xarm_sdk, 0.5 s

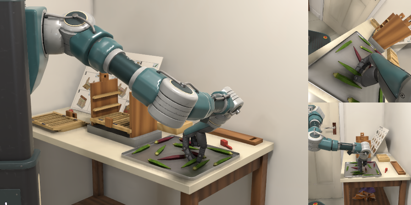R 176 -511 799, 0 -1 -100, 64 77 -1, 10, tips 15 32 125, 23 57 125, 6 57 125, -10 40 63, -21 39 57. Base. Camera -1221 -310 1342, 97 -5 -25, -5 -100 0
arm.set_servo_cartesian([175.6, -511.1, 798.7, -179.4, 0.4, 140.3])
arm.set_gripper_position(89)
arm.move_thumb(15.2, 31.7, 124.8)
arm.move_index(23.3, 57.0, 125.1)
arm.move_middle(6.2, 56.7, 124.9)
arm.move_ring(-9.7, 39.7, 63.2)
arm.move_little(-20.9, 39.1, 56.9)
base.move(0.0, 0.0, 0.0)

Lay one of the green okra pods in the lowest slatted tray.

arm.set_servo_cartesian([179.5, -507.8, 818.0, -179.4, 0.4, 140.3])
arm.set_gripper_position(0)
arm.move_thumb(15.4, 41.8, 122.3)
arm.move_index(22.7, 54.0, 124.0)
arm.move_middle(6.1, 54.4, 123.9)
arm.move_ring(-9.7, 39.7, 59.3)
arm.move_little(-20.8, 40.0, 53.1)
